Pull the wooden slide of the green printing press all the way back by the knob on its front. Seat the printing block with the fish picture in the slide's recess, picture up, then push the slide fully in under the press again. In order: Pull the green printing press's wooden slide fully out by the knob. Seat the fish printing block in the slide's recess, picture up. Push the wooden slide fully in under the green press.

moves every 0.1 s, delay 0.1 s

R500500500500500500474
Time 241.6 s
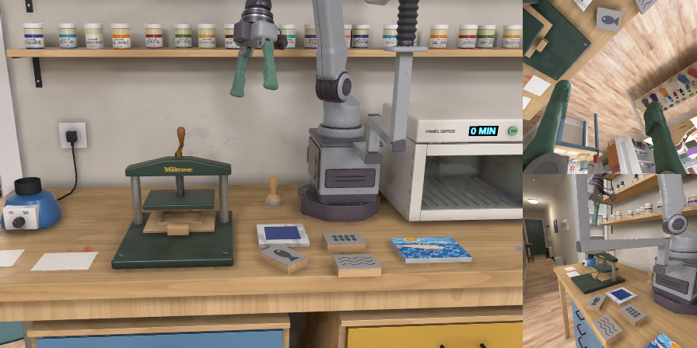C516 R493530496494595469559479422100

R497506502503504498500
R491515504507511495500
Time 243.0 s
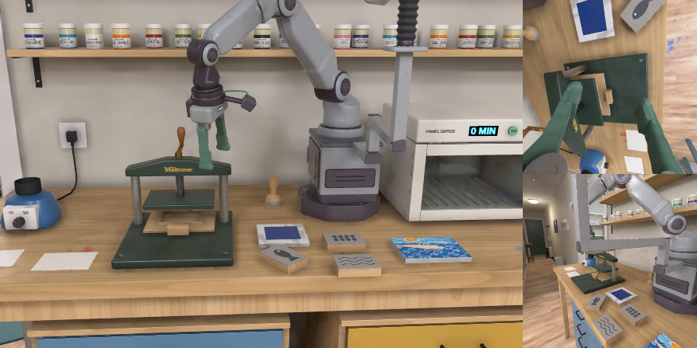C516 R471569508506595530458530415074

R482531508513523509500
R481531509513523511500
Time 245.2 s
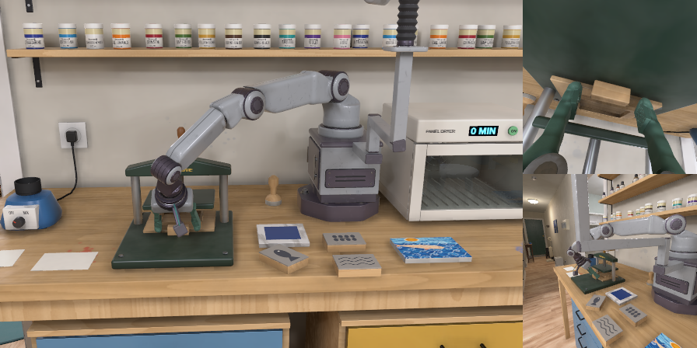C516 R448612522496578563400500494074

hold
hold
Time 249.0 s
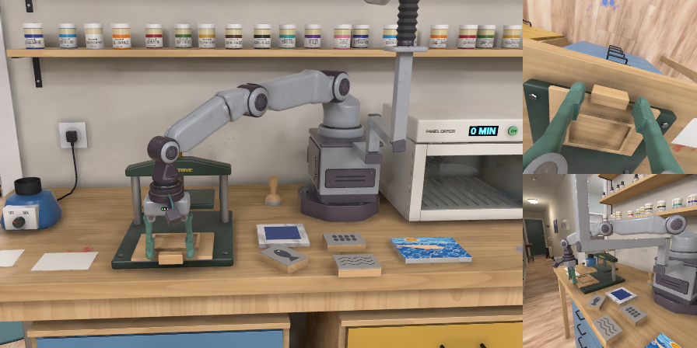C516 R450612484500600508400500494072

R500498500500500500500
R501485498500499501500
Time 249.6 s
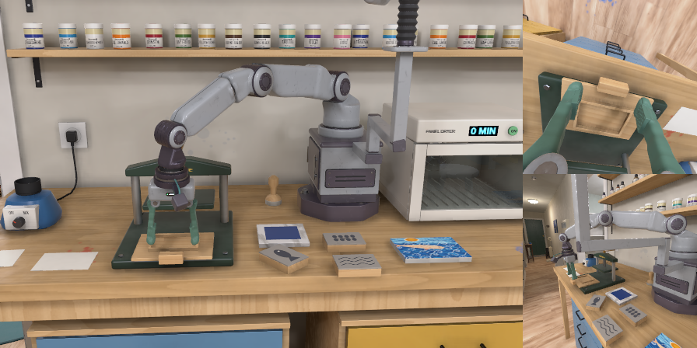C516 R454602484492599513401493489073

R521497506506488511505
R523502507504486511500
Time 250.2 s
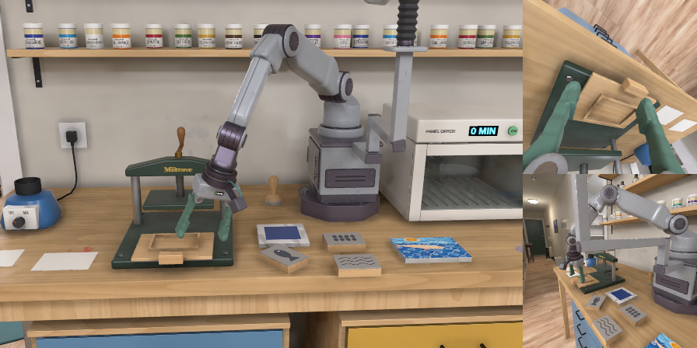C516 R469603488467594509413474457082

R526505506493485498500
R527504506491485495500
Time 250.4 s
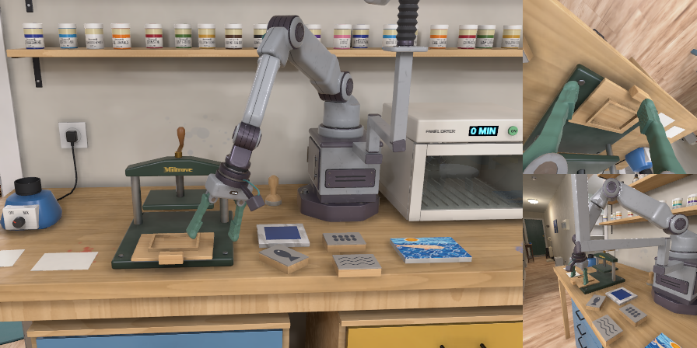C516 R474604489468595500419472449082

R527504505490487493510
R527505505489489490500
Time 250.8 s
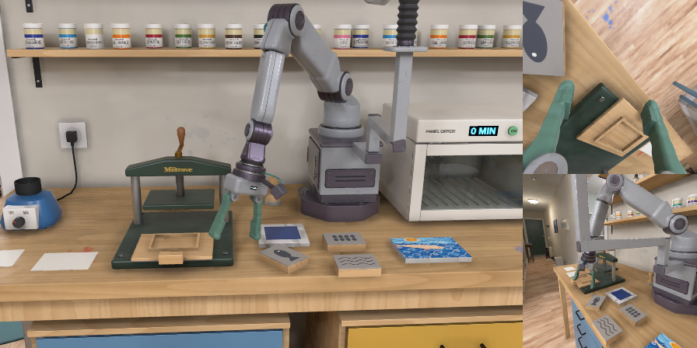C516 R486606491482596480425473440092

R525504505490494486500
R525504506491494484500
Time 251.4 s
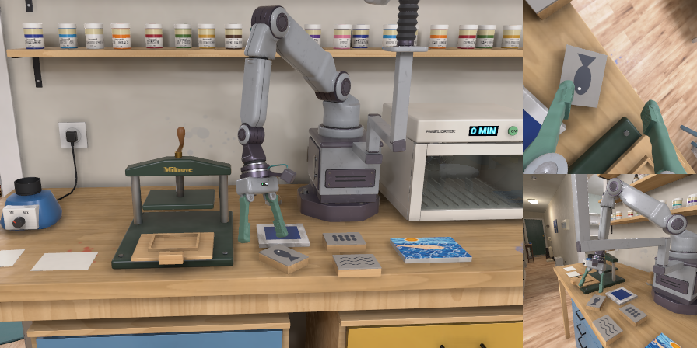C516 R501608494518590460425486436092

R520502504493497483500
R517501503494497484500
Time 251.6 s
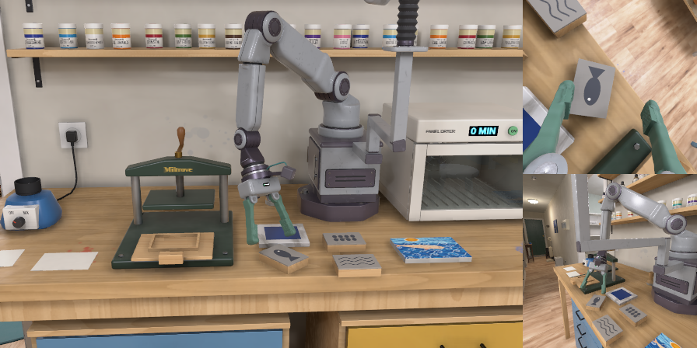C516 R505609494530585456425493435092

R515501503495497486500
R510501502497498491500
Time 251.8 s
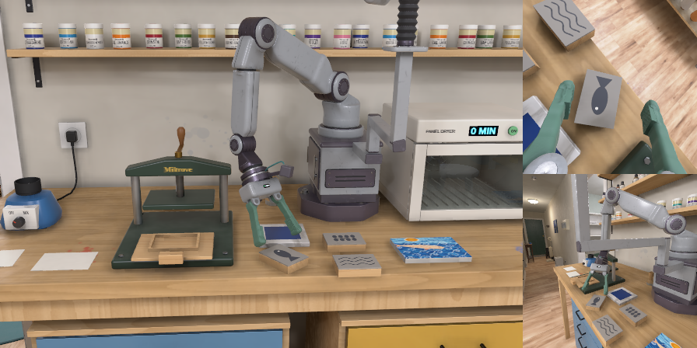C516 R509609495540579454426498433092

R504500501499499496500
hold
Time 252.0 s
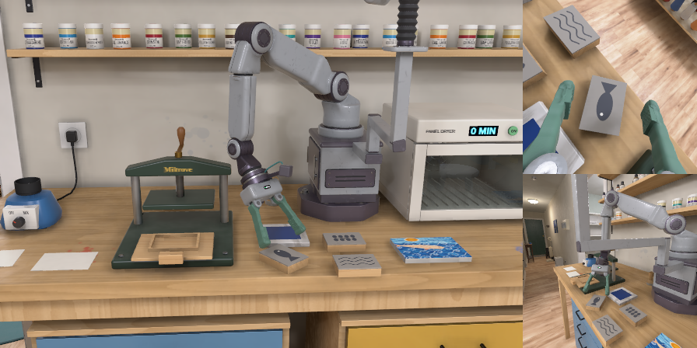C516 R510609495543577453426500432092

hold
R501511499
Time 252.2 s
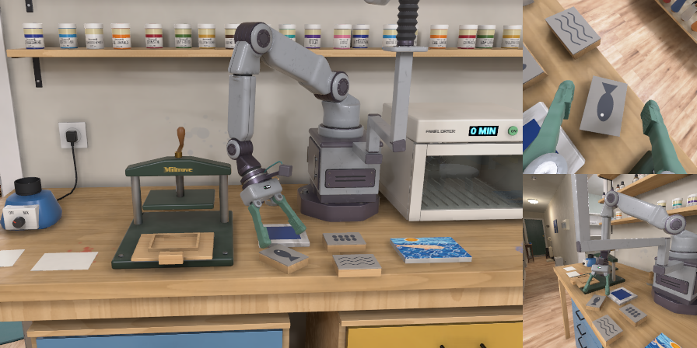C516 R510609495543577453426500432092

R502520498
R502521498
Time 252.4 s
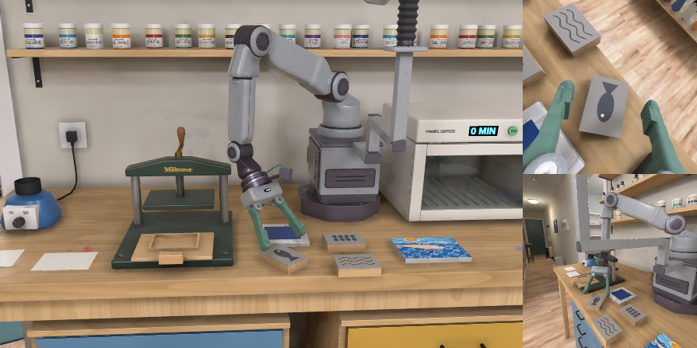C516 R510613495543577454426500432092

R501516499
R500511499500500501500
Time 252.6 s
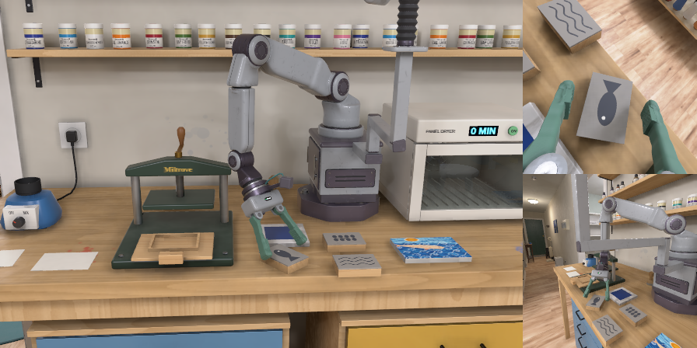C516 R511617495543577454426500432092

R500506500
hold
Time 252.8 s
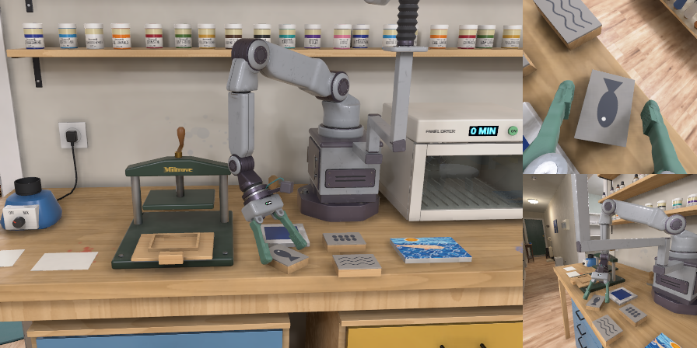C516 R511618495543578454427500432092

R500500500
hold
R500500500500500500460
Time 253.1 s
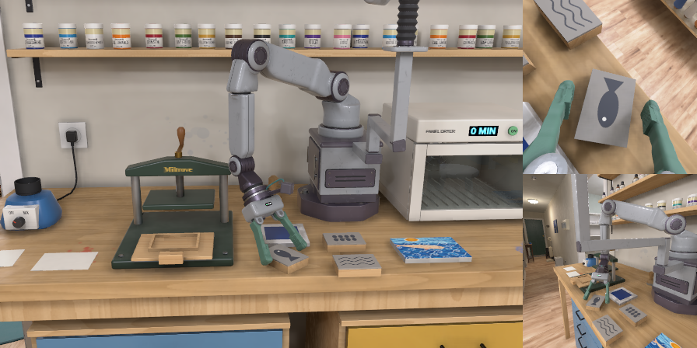C516 R511619495543578454427500432092

R500500500500500500460
R500500500500500500460
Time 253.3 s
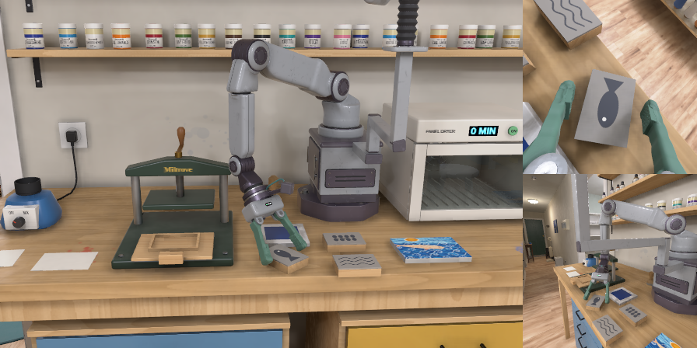C516 R511619495543578454427500432077

hold
hold
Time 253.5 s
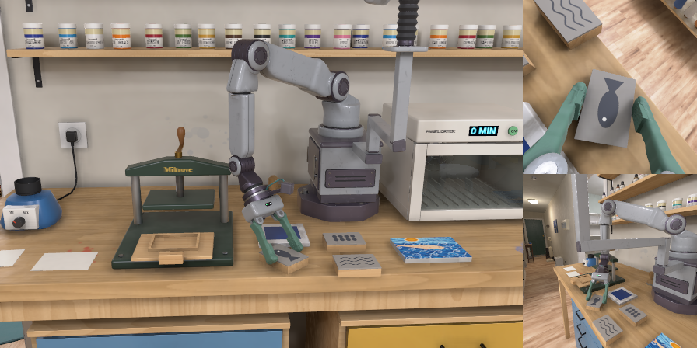C516 R511619495543578454426500432063

hold
R500495500
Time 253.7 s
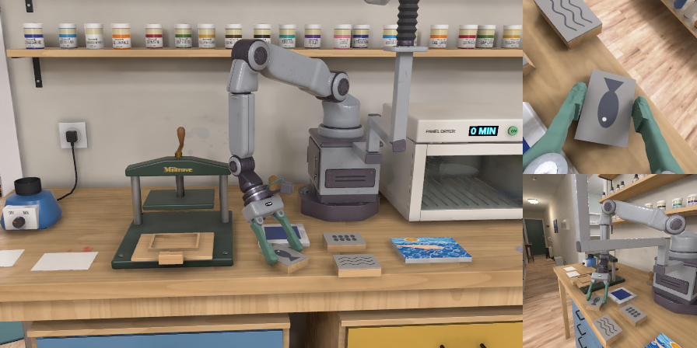C516 R511619495543578454426500432063

R499487500
R498482500
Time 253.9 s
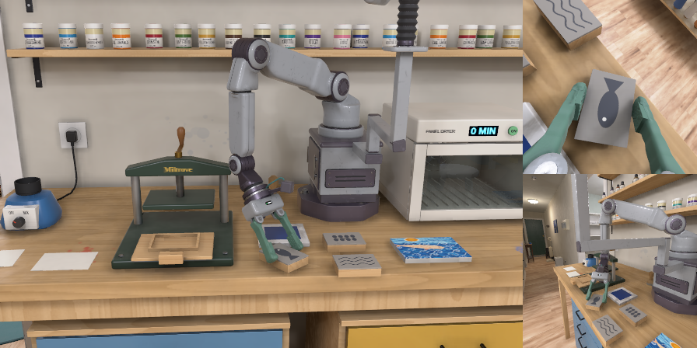C516 R511616495542578454426500432063

R496482501
R496487501
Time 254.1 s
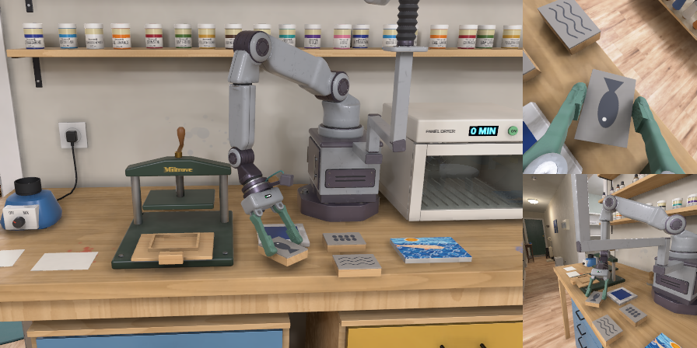C516 R510612495542578454426500432063

R498494500
hold
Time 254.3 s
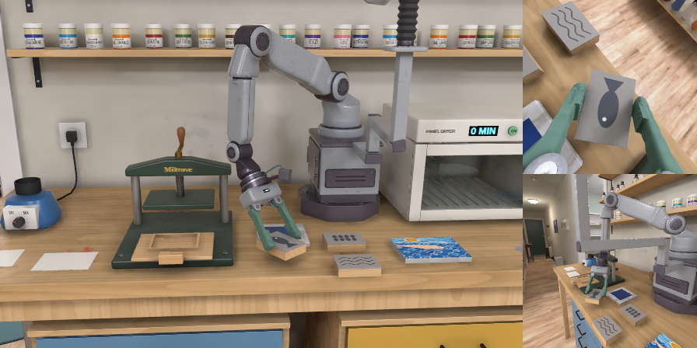C516 R509611495542578454426500432063

hold
hold
R492495498500508500500
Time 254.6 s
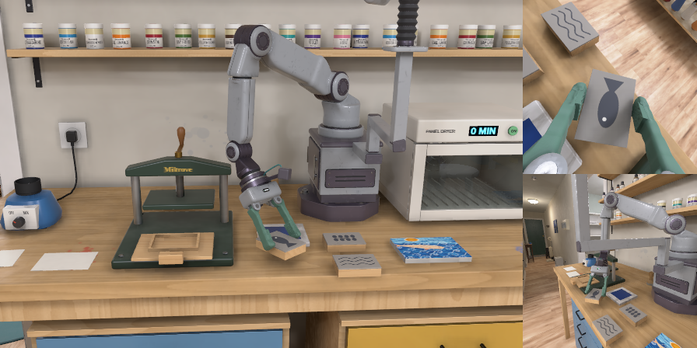C516 R509611495542578454426500432063

R482489496500518500500
R475486495500524500500
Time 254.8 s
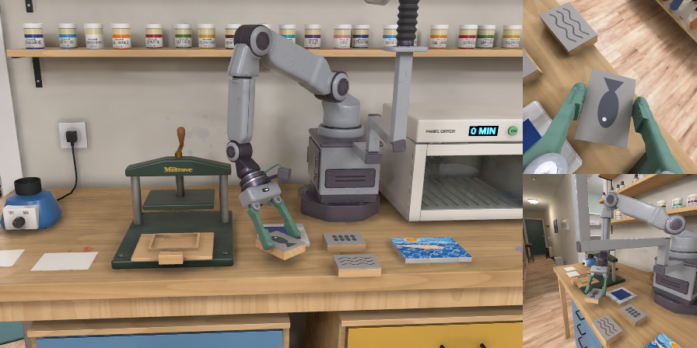C516 R507609494538578450421500439063

R471485494500528500500
R469486495500529500500
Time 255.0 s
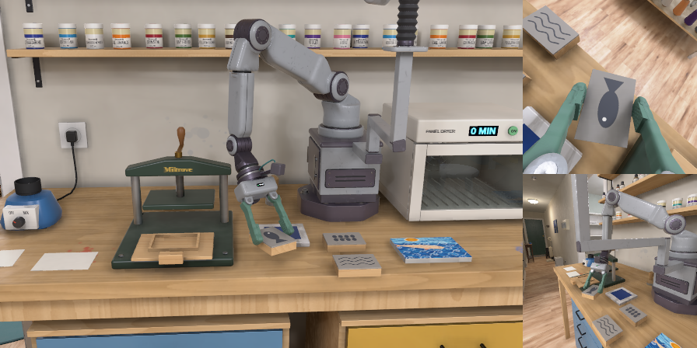C516 R501606493528578444411500455063

R470488497500529500500
R470490498500530500500
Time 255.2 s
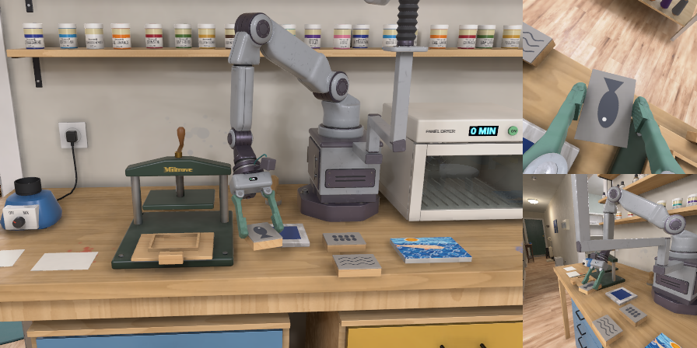C516 R495603492515578439403500476063

R469491499500530500500
R470493501501530501500
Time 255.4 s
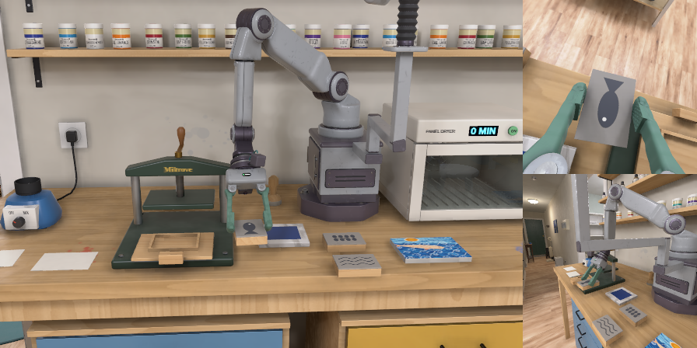C516 R488601492501577437400500498063

R470494502501530501500
R471496503500530500500
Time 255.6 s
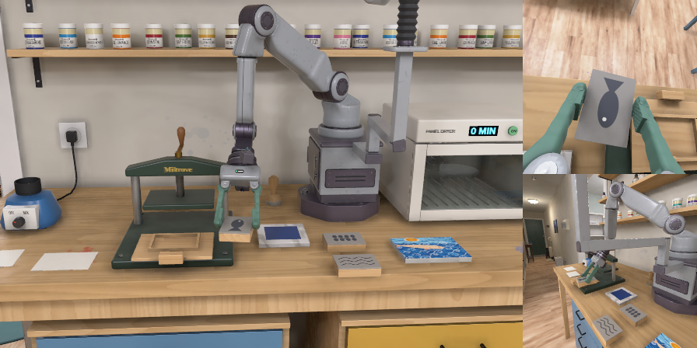C516 R482599492487578439402500521063

R470497505500530500500
R471499506500530501500
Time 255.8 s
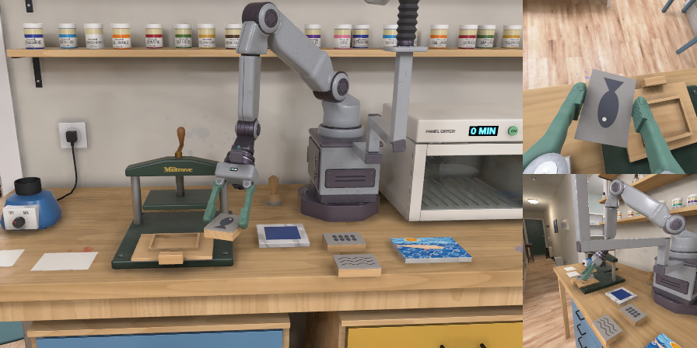C516 R475599493474578443409501542063

R471501507500530501500
R472504509501530500500
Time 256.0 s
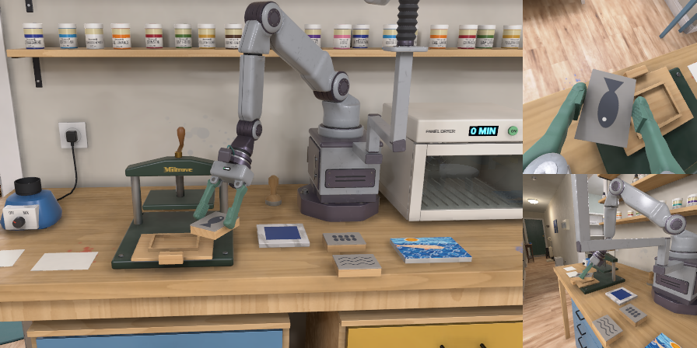C516 R469599494462578450421500561063

R472505510501530500500
R473505510500530501500
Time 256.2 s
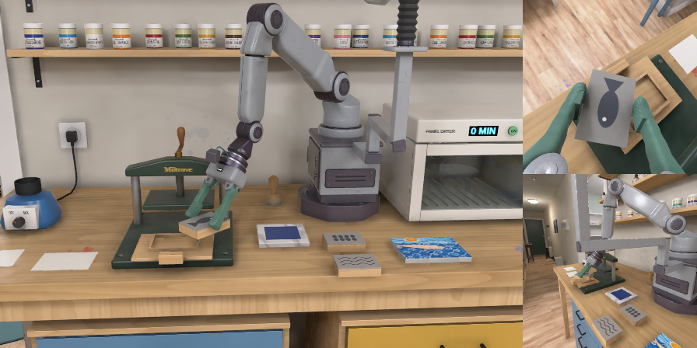C516 R463599496452578460437500577063

R474507511500529501500
R475508512501528500500
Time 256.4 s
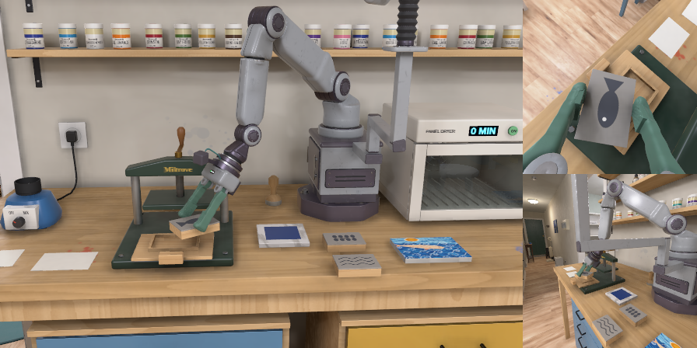C516 R457601498444578471455500589063

R477509512501526500500
R482509511500521500500
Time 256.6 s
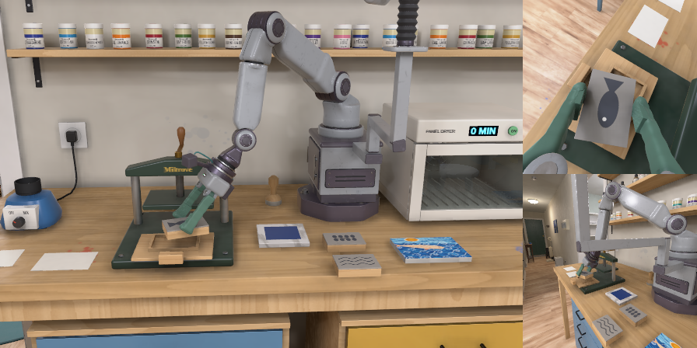C516 R452603500439578484474500597063

R487507509500517501500
R492504505500510500500
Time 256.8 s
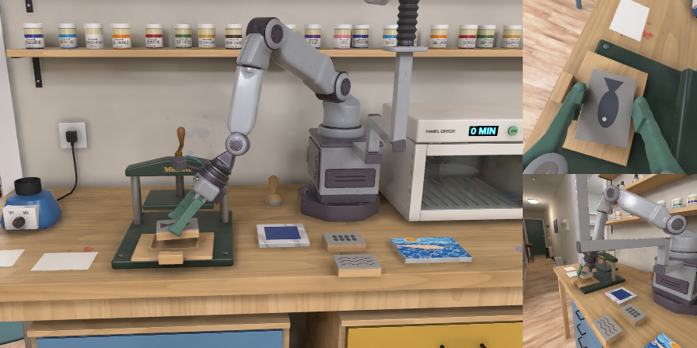C516 R448605503438578493488500599063

R498501502500503500500
hold
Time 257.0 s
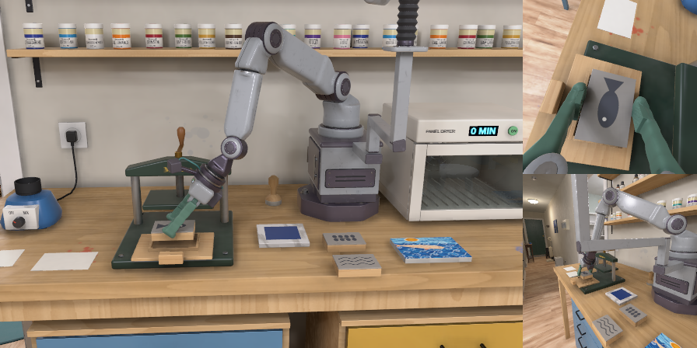C516 R447605503437578496494500600063

hold
R500500499
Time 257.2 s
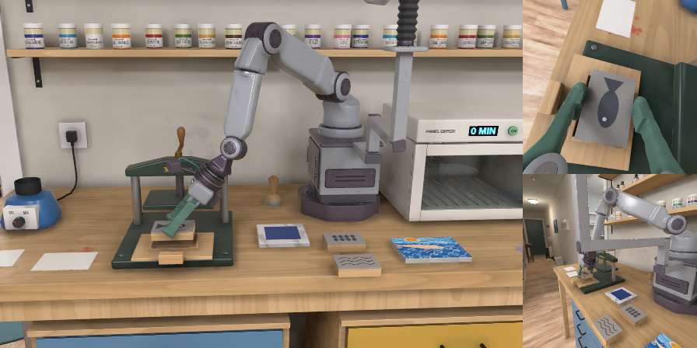C516 R447605503437578496494500600063

R501501499
R502503498
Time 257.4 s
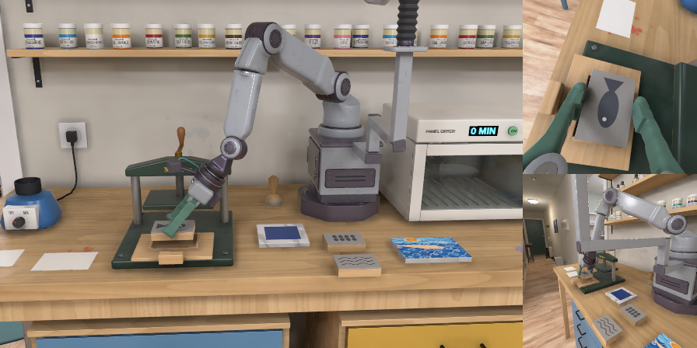C516 R447605503437578496494500600063

R502503498
R502503498
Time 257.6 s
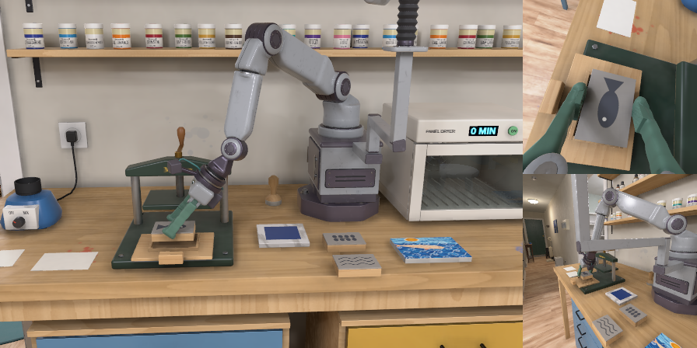C516 R447606503437578496494500600063

R501504499
R500505500
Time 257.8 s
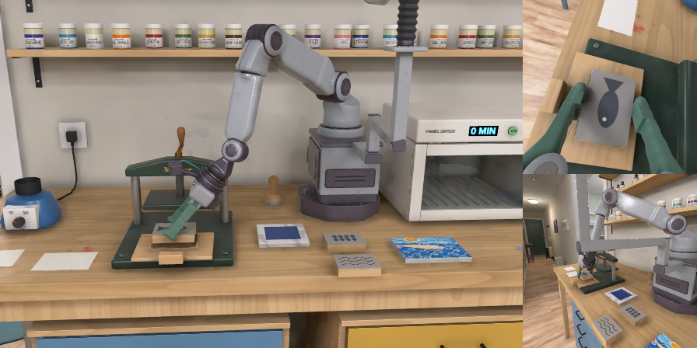C516 R448607502437578496494500600063

R500505501
R500505500
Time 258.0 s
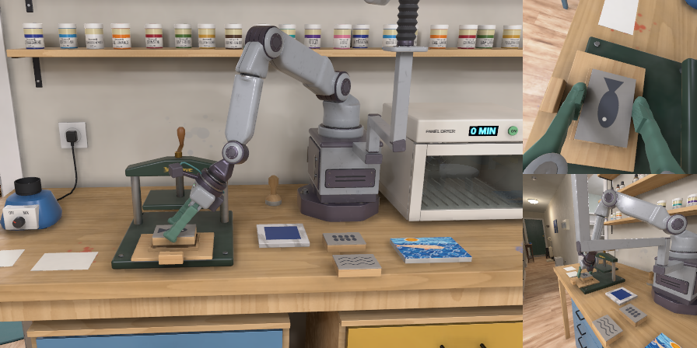C516 R448608503437578496494500600063

R500505500
R500504500
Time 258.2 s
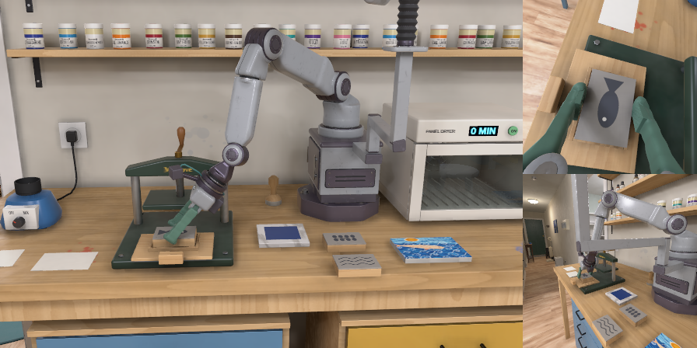C516 R448609502437578496494500600063

R500504500
R500505500
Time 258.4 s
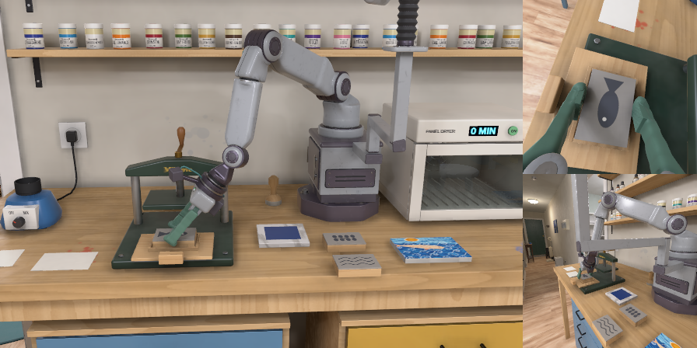C516 R448610503437578496494500600063

hold
R500500500
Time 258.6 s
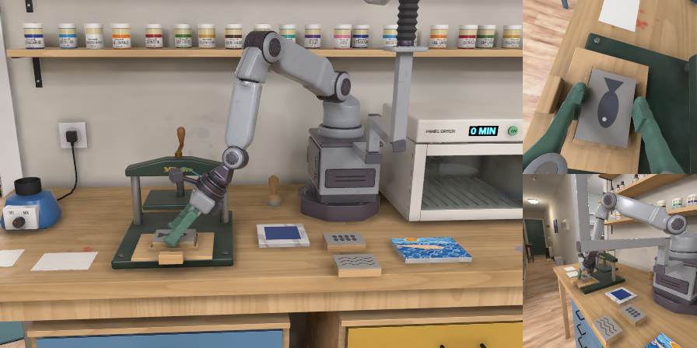C516 R448610502437577496494501600063

hold
hold
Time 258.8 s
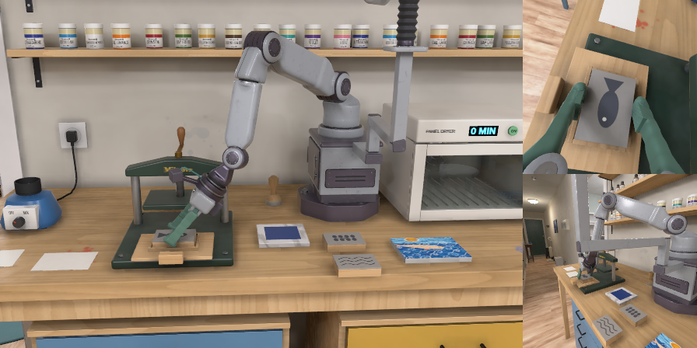C516 R448610502437578496494500600063

R501500500
hold
hold
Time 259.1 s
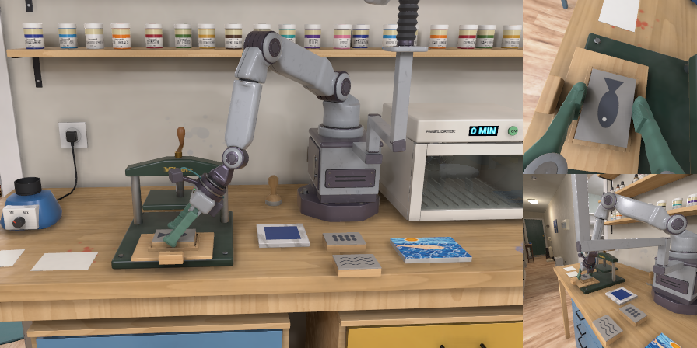C516 R448610502437578496494500600063

R500500501500500500515
hold
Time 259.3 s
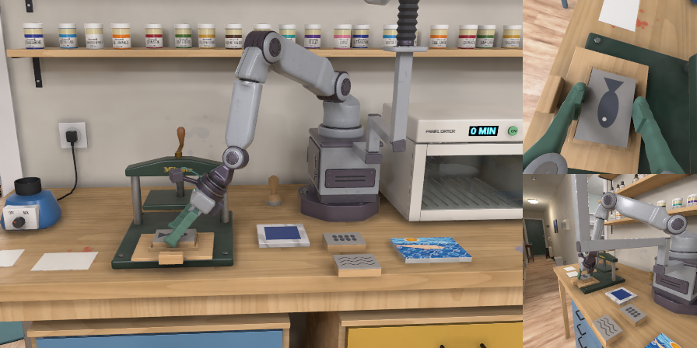C516 R448610502437578496494500600063

hold
hold
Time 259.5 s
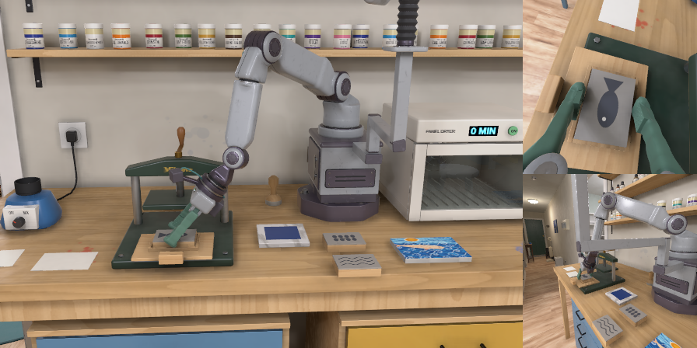C516 R448610503437578496494500600078

R500494499501501500500
R500482497501501501500
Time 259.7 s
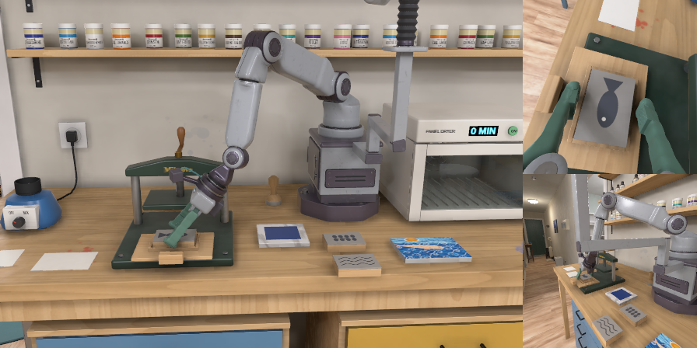C516 R448610503437578496494500600078

R500477489502503503500
R500483477504507507500
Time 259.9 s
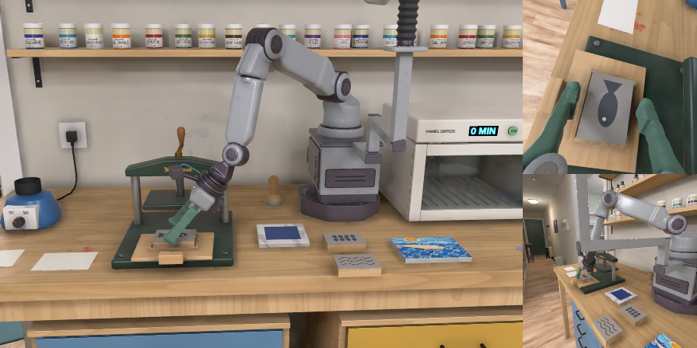C516 R448605502436577498495499600078

R501493468505510508460
R503499466504513505460
